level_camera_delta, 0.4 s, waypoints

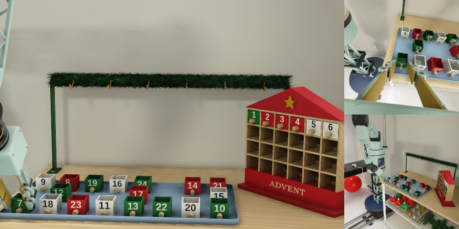R -373 400 1256, 4 74 67, 100 0 -6, 45. Base. Camera 448, 0 15 99, 100 -1 0

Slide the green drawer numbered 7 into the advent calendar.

R500500500500500500488 B500500500
